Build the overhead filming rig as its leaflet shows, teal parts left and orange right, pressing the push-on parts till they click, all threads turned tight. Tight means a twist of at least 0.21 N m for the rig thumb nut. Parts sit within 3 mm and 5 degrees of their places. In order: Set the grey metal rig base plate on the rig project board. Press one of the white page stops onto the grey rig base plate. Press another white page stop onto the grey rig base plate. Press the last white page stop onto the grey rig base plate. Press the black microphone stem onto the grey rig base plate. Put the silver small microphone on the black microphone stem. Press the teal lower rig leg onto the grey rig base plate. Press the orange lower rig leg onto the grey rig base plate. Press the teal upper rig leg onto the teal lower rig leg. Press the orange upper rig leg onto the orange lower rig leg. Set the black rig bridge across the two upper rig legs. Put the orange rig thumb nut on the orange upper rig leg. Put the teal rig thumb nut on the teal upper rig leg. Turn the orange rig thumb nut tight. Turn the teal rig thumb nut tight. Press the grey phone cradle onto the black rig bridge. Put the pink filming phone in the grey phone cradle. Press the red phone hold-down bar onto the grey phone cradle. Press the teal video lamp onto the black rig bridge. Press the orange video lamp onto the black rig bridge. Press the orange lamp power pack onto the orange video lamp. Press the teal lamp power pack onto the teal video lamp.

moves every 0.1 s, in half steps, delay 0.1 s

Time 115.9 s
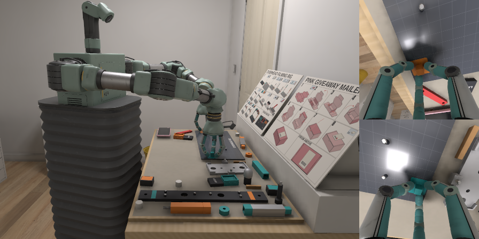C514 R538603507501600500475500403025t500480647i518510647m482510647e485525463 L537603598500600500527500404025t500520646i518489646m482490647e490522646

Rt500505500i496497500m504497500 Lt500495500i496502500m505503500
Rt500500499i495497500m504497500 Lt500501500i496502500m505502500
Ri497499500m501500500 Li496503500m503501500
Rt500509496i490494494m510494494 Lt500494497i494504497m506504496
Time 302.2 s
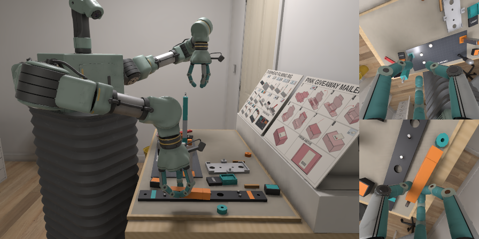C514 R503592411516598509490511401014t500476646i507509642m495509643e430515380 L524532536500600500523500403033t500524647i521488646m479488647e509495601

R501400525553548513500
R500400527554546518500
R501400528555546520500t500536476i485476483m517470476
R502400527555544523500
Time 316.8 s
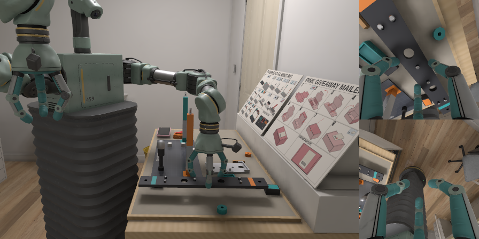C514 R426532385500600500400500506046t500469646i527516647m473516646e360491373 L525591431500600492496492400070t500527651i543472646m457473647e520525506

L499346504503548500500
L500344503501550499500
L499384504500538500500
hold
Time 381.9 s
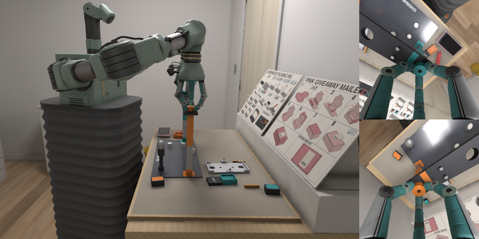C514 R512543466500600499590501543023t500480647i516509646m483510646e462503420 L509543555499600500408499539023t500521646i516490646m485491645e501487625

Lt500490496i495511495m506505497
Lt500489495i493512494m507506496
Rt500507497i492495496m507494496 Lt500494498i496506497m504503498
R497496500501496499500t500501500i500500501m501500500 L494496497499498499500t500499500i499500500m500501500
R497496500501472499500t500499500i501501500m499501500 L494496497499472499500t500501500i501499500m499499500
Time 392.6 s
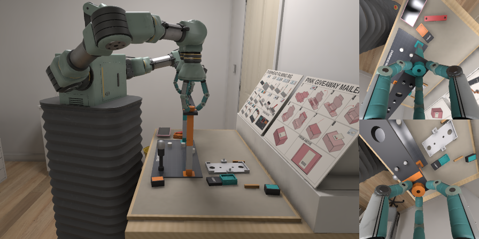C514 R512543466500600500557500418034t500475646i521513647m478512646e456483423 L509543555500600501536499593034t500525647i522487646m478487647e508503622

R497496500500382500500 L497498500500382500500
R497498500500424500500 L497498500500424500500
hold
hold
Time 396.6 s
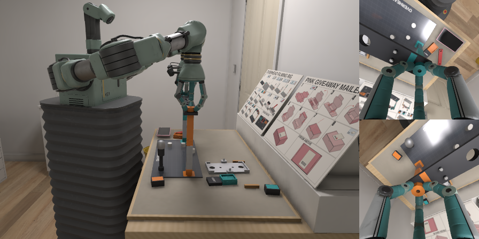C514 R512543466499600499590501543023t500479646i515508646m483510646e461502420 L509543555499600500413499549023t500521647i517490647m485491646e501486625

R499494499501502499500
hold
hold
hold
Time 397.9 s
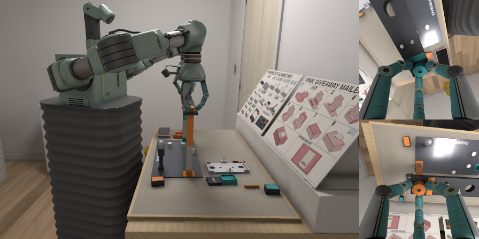C514 R512543466500600500534500594030t500475647i519511646m480511646e460498420 L509543555499600499403499474034t500526647i521488646m479488646e502488625

R497498500500358500500 L497498500500358500500
R497498500500358500500i499498499 L497498500500358500500
R497498500500358500500 L497498500500360500500
R497498500500358500500 L497498500500360500500
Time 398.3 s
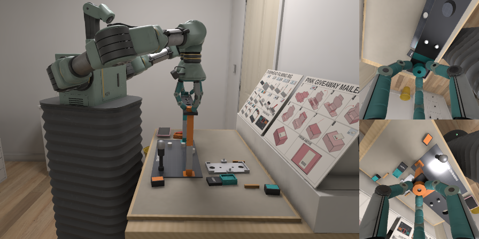C514 R512543466500600500456500590030t500476646i520511646m480511646e459494420 L509543555500600499451499413034t500525647i522487647m478488646e503490625

R499496499500358500500i499497499 L497498500500358500500
R499498499500358500500i498497499 L497498500500358500500
R499496499501358499500 L497498500500358500500
R497498500501358499500i498497500 L497498500500360500500
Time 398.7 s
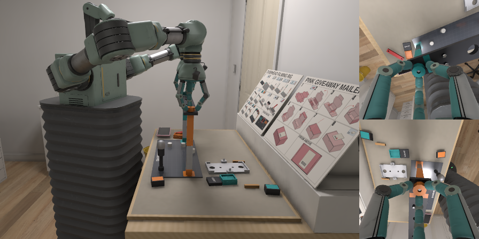C514 R512543466500600500405500531030t500476646i519511646m480511646e458490421 L509543555500600499528499404034t500525647i522487647m478488646e504492625

R497498500500358500500 L497498500500360500500
R497498500500358500500 L499496499500358500500
R497498500500358500500i498498499 L497498500500358500500
R497496500500358500500 L497498500500358500500
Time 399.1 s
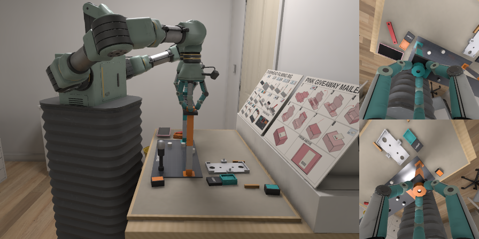C514 R512543466500600500412500453029t500476646i519509646m480511646e457488421 L509543555501600500588499453034t500525647i522487647m478488646e505495625

R499496501500358500500m500501499 L497498500500360500500
R497498503500358500500 L497498500500360500500
R499498501500358500500 L497498500500358500500
R497498500500358500500 L497498500499358501500
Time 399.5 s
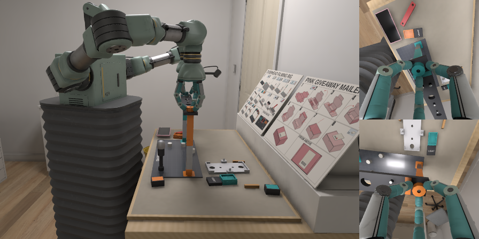C514 R512543466500600500472500404029t500476646i518509646m479512646e456485422 L509543555501600500595499530034t500525647i522487647m478488646e506498624

R497496500500358500500 L497496500500358500500
R496498502500358500500i499500500 L497496500500360500500
R494498500500358500500i501501500 L497498500500360500500
R497498500500358500500i501501500 L496498499500360500500
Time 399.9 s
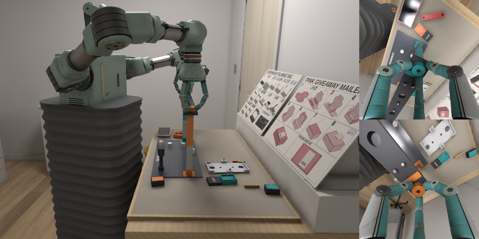C514 R512543466500600500550500413029t500476646i517509645m479512646e456483423 L509543555500600500545500589034t500525647i522487647m478488646e508502623

R497498500500366500500i501501500 L496498499500366500500
R497498500500402500500 L497498500500402500500
Ri503502501m500500501
L497498500
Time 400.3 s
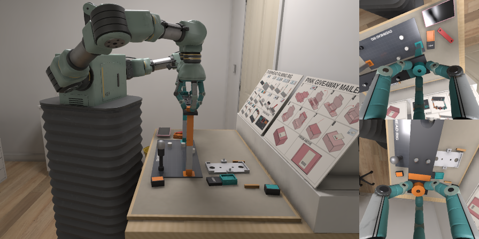C514 R512543466500600500595500469030t500476646i518510645m480512646e455482423 L509543555500600500473500596034t500525647i522487647m478488646e509506621

Rt500499501m499500501 L497498500500494500500
hold
Ri501501500
Rt500505500i496498500m504497500 Lt500495500i495503500m503502501
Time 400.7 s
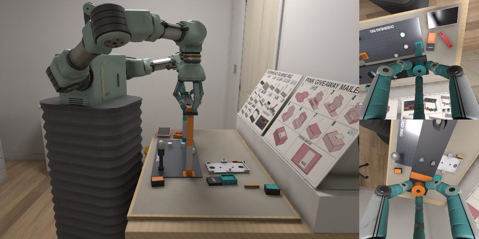C514 R512543466500600500598500478033t500475647i521512646m479512647e455482423 L509543555500600500465500593034t500525647i522487647m478488646e509507621

R497498500500504500500t500506500 L497498500500504500500
R497498500500528500500t500506500m505497500 L497498500500528500500t500495500i495503500m504502500
R497498500500570500500t500500499i496498500m500500499 L499498499500570500500t500499500i495503500m505503500
R497500500500608500500i496498500m500500499 L499498499500608500500i499501499m505503499
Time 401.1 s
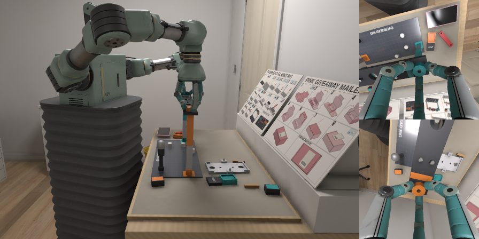C514 R512543466500600500596500471026t500479648i518510646m481511647e455482423 L509543555500600500472500596027t500521647i518489647m481489647e509507621

R497500500500630500500t500506498i496498499m506496498 L499498499500630500500t500498499i498502499m501500500
R497498500500638500500t500512496i491496495m512492495e508520497 L497498500500638500500t500492497i492505496m506503497
R499498499500640500500t500515495i486494492m517489492 L497498500499640499500t500487495i485509493m512506494
R499498499500642500500t500510496i488496494m512490493 L497498500499642499500t500485493i481512489m516509491
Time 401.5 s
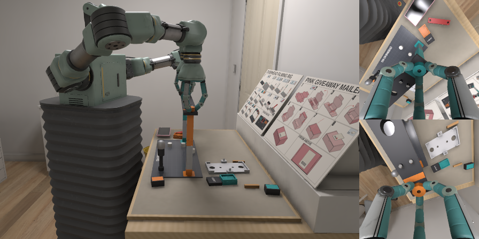C514 R512543466500600500553500415023t500481646i517508646m483512647e456483423 L509543555500600501541500591024t500521647i517489647m483490647e508503622

R499498499500642500500 L497498500499642499500
R497498500500642500500m512489494 L499498499500642500500i483513490
R497498500499642499500i488497495 L499496499500642500500t500489495i486512492m513508493
R497498500499642499500 L499496499500642500500t500487495i485513491m514509492
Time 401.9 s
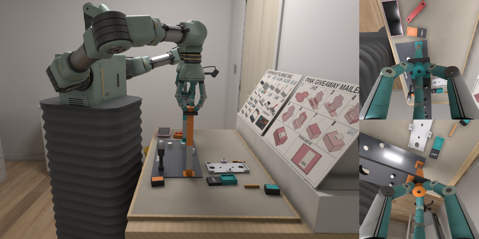C514 R512543466500600500476500403023t500481646i517508646m483512647e456486422 L509544555500600500594500534023t500520646i516488647m484490646e506499624

R497498500499642499500 L499496499499642499500t500487494i484514490m515509491
R497498500501642499500i488497494 L499496499499642499500
R497496500501642499500 L499496499499642499500
R496496502500642500500t500510496i486496493m513487492 L499496499499642499500
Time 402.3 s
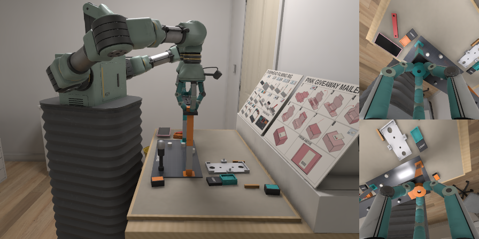C514 R512543466500600500414500449023t500481646i517509646m483512647e457488421 L508544555500600500590500456023t500519646i516489647m484490646e505496624

R496498502500642500500t500511495i484495492m514486491 L500496500499642499500
R497496503500642500500t500513494i482495491m516485490 L500496500499642499500
R497496503500642500500 L501496499499642499500
R499496501500642500500 L500496497499642499500
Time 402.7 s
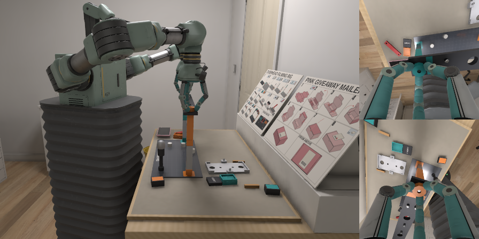C514 R511543465500600500404500527022t500481646i517508646m483512647e457491420 L509544555500600500531500405023t500519646i516489647m484490646e504493625

R500496503500642500500 L500496497499642499500
R500496503499642499500 L500496497499642499500
R500496503499642499500 L500496497499642499500
R500496503500642500500 L500496497499642499500i485515490
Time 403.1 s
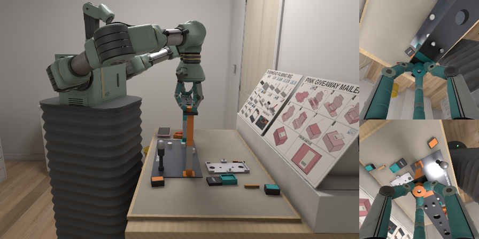C514 R511543465500600500452500588022t500481646i517508646m483511647e458493420 L509544555500600500453499412023t500519646i516488647m484490646e503490625

R500496503501642499500e514530502 L500496497499642499500
R500496503501642499500i481496491m515485491 L499496499500642500500
R501496501499642499500 L499496499500642500500
R501496501500642500500 L497496497500642500500
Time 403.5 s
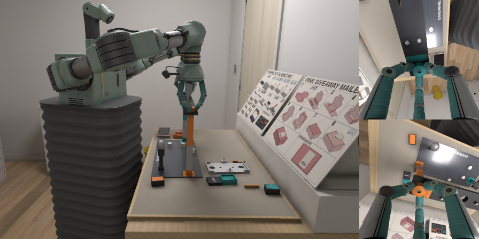C514 R511543466500600500530500596022t500481646i516508646m483511647e459498420 L509544555499600500404499472023t500520646i516489647m483491646e502488625

R501496501500642500500 L497496497499642499500
R501496499501618499500 L497496497499620499500
R501496499500574497500 L497494497500576500500
hold
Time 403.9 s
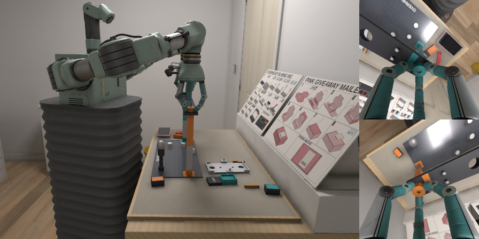C514 R511544466499600500586501551022t500481647i516508646m482510647e461502420 L509544555499600499410500544023t500520647i516490647m484491646e501487625

R501496499499512499500 L499494499500512500500t500490496i490512494m511505495
hold
hold
Ri482497491m516487490 L496496499m510506495
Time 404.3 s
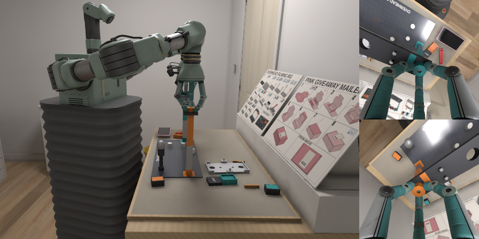C514 R511544466500600499591501542022t500481647i516508646m482510647e461502420 L509544555499600500415499552023t500521647i517490647m484491646e501486625

hold
hold
R499496499501496499500t500510496i487496494m512490493 L497496497501498499500t500492497i492509495m507504497
R499496499501488499500t500503499i495499498m504496498 L497496497501490499500t500497499i497503499m503501499
R499496499501452499500t500499500i501500500m499500500 L497496497500454500500t500501500i501500500m499500500
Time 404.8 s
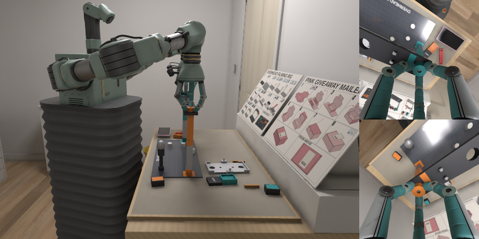C514 R511544466500600499590501543023t500480647i515508646m482510647e461502420 L509544555499600500414500552024t500521647i517490647m484491646e501486625

R499496499500412500500t500498500i502501500m499501500 L496496499500414500500t500502500i502499500m498499500
R499496499500382500500t500497500i503502500m498502500 L496496499500384500500t500503500i503498500m497499500e504506498
R499496499500368500500t500497500i503502500m497502500 L497498500500370500500t500503500i503497500m497499500
R499498499500366500500t500498499 L497498500500366500500i503498500m498500499
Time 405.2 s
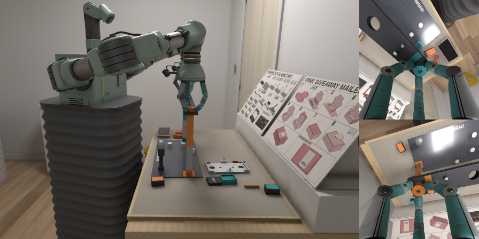C514 R511543466500600499561501579029t500477647i518510646m479511647e461500420 L509543555500600500400500508030t500524647i519489647m481488647e502487625

R497498500500364500500m499501500 L497498500500364500500
R497498500500364500500 L497498500500364500500
R497496500500364500500 L497498500500362500500m499500500
R496498499500364500500i501501500 L497498500500362500500t500499499
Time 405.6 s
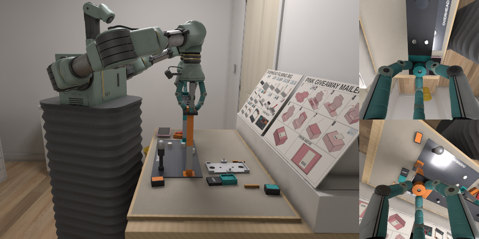C514 R512543466500600499489501599033t500475646i520511646m478513647e459496420 L509543555500600500422500437034t500526647i521488647m479488646e502488625

R496496499500364500500 L497498500500364500500
R497498500500364500500i501501500 L497498500500364500500i500500499
R497496500500364500500 L496496499500364500500
R497498500500364500500 L497498500500364500500
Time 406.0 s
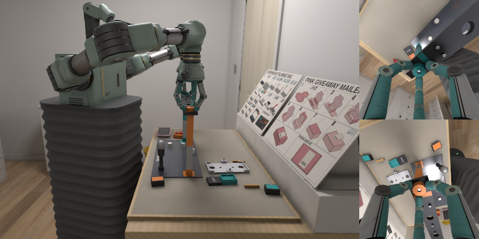C514 R511543466500600500423501564034t500475646i521512646m478513647e458492420 L509543555500600500489500401033t500525646i521488647m479488646e503491625

R497498500500364500500 L497498500500364500500
R497498500500364500500i501500500 L497498500500364500500
R497498500500364500500 L497498500500364500500e506510497
R497496500500364500500 L497498500500364500500
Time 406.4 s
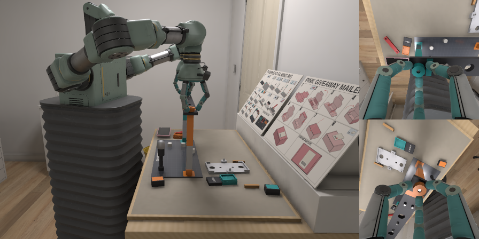C514 R511543466500600500400500492034t500475646i521512646m478513647e457489421 L509543555500600500561500421033t500525646i521488646m479488646e504493625

R497496500500364500500 L496498499500364500500
R497498500500364500500 L496498499500364500500
R497498500500364500500 L497498500500364500500
R497498500500364500500 L499496499500364500500
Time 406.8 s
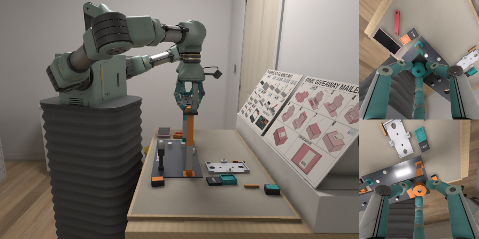C514 R512543466500600500434500425034t500475646i522512646m478513647e456487421 L509543555501600500599499485033t500525646i521488646m479488646e505495624

R497498500500364500500 L497498500500364500500
R497498500500364500500 L497496500500364500500
R497498500500372500500 L497498500500370500500
R497496500500406500500 L497498500500406500500
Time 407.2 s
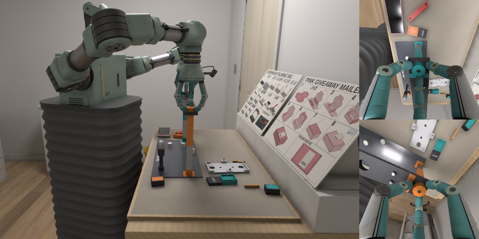C514 R512543466500600500504500400034t500475646i522512646m478513647e456485422 L509543555500600500581500558033t500525646i521488646m479488646e506498624

L499498499500448500500
hold
L496496499500494500500
hold
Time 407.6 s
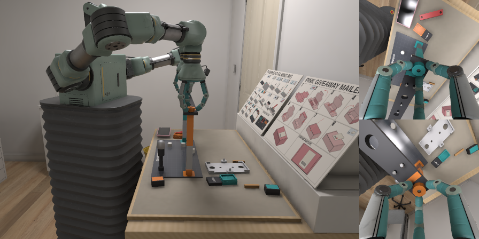C514 R512543466500600500535500406034t500475646i522512646m478513647e456484422 L509543555500600500559500581033t500525646i521488646m479488646e507500623

hold
L497498500
Rt500504500i496498500m506497499 L497498500500502500500t500495500i496502500m503502500
R497498500500504500500 L497498500500504500500
R497500500500528500500t500504500i496498500 L497498500500528500500i496502500m503502500
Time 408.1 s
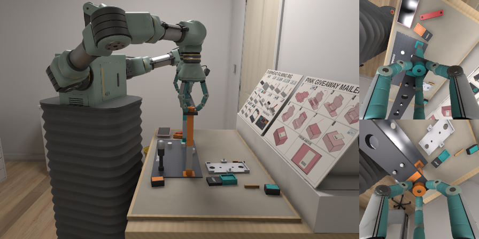C514 R512543466500600500535500406033t500476646i521512646m479512647e456484422 L509543555500600500559500581032t500524646i521488646m479488646e507500623

R497500500500568500500t500504500i496498500m500499500 L497498500500566500500t500501500i501500500m503502500
R497498500500602500500t500504500i500501500 L499498499500604500500i501500500m503502501
R497498500500624500500t500501500i498500499m502498499e508520497 L499498499500624500500m504502501
R497498500500632500500t500504498i492496496m509494496 L497498500500632500500m502500500
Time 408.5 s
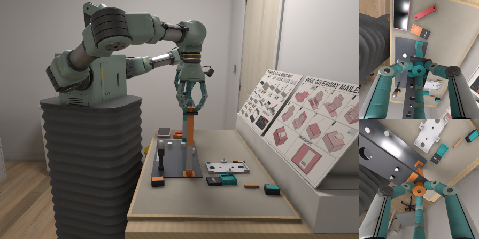C514 R511543466500600500506500400026t500480647i518510647m481512647e456484422 L509543555500600500580500560028t500523647i520488647m482491646e507499623

R497498500500636500500t500509496i485492493m515490493 L497498500500636500500t500494498i493504497m506502497
R497498500500636500500t500512494i483491491m517489491 L496498502500638500500t500489496i487508494m512505493
R497498500499636499500m516491491 L497498500499638499500t500487494i483511491m517508490
R497496500499636499500 L499498501499636499500t500491496i486509493m514506493
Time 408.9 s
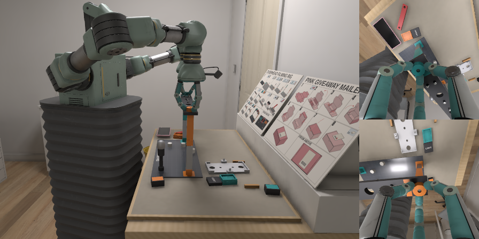C514 R511544466500600500437500423023t500481646i518509646m483510646e457487421 L509544555500600500599500489024t500519646i519488646m483493646e505496624

R497496500499636499500m515492492 L499496501499636499500t500491496i485510492m516506492
R497496500500638500500 L499496501499636499500t500491496i484511492
R497496500501638499500 L499496501499636499500m517506491
R497496500500636500500 L500496500499636499500
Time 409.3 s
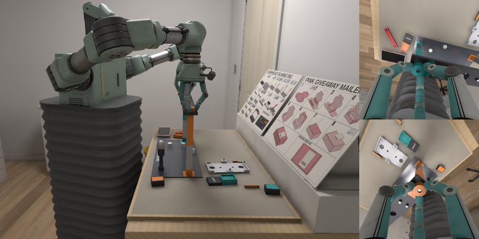C514 R511544466500600500401500488023t500481646i518509646m483510646e457489421 L508544555500600500564500423023t500518645i518488646m483493646e504493625

R496496502500636500500 L500496500500636497500
R497496503500636500500 L500496500500638497500
R497496503500636500500 L501496499499638499500
R497496500500636500500 L501496499500638500500
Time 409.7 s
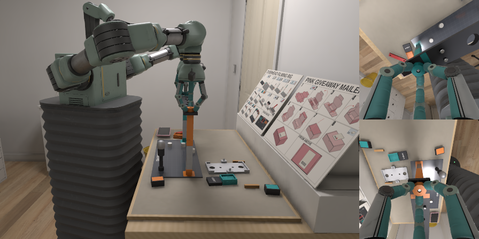C514 R511544466500600500421500561023t500481646i518509646m484510646e458492420 L508544555500600500492500400023t500518645i517488646m483493646e503491625

R497496500500636500500 L501496499500636500500i486512492m518504491
R496496502500638500500t500512494i482494492m513491493 L503496497499636499500
R496496502500638500500 L501496496499636499500
R496496502500622500500t500513494i480498492m510489493 L501496496499622499500
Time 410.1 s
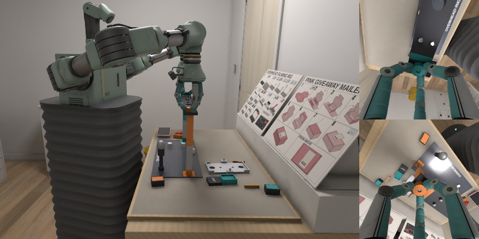C514 R512544466500600500485500599023t500480646i520506646m486512646e459495420 L508544555499600500425499434023t500519645i517488646m482494646e502489625

R497496503500594500500i481502493m510486493 L501496496499596499500
R497498500500500500500i480504493m509484493 L499498499500500500500m519502491
Ri480505493m508482493
Ri479506493 Li488513492m520501491
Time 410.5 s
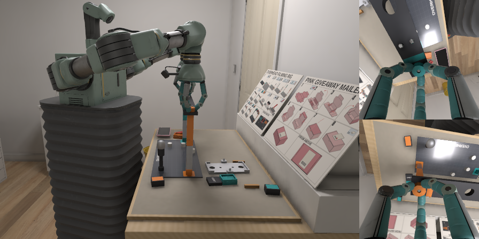C514 R511544466500600499536501593022t500481646i519502645m487514646e460498420 L508544556499600500402499480023t500519645i516487646m482494646e502487625

Ri480505493m509482492
hold
hold
R500498500500502500500t501517492i475502489m516478487 L497498497500500500500t500486493i479514487m524507487
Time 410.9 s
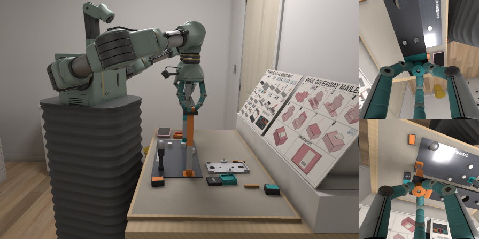C514 R511544466500600500522500598022t500481646i517505645m484513646e459497420 L508544556499600500406499466023t500519645i518489646m484492646e502488625

R500498500500504500500t501518491i474501487m518477485 L497498497500502500500t500485492i478515486m525508486
R500498500500510500500t501518491i473501487 L498498496500508500500
R500498500500516500500t501518491i473502487m518476485 L500496497500514500500i477516486
R500498500500522500500 L500496497499520499500
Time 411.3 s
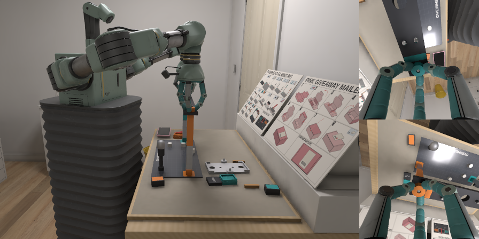C514 R511544466500600500525500597021t500481646i517504645m484513646e459497420 L508544556499600500405499468022t500518645i518488646m484493646e502488625

R500498500500524500500t501518491i473503487m517475485 L500496497499524499500i478516486
R500498500500522500500 L497496497499522499500
R500498500500518500500t501518491i472504487m516474485 L497496497500516500500
R500498500499514499500 L497496497500512500500
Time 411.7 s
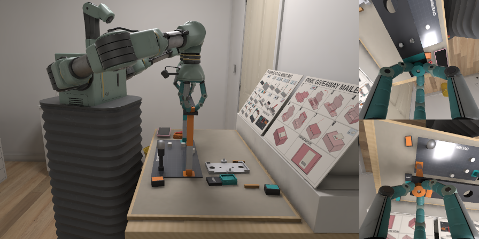C514 R511544466500600500536500593021t500482646i517504645m484513646e459497420 L508544556499600500402499480022t500518645i517487646m483494646e502488626

R497498500500500500500 L499498499500500500500i479518486m527505486
hold
Ri472505487m515473484
R499498499
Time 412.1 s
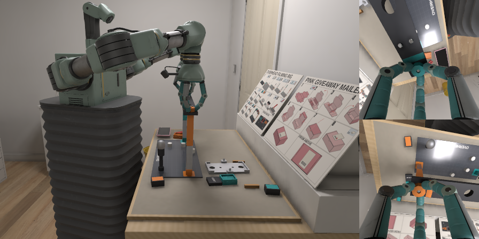C514 R511544466500600500536500593021t500482646i517505645m484512646e459497420 L508544556499600500402499481022t500518645i517487646m483494646e502488626

hold
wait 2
L499498499500504500500
L499498499500510500500t499485493i479518486m527504486
L499498499500518500500
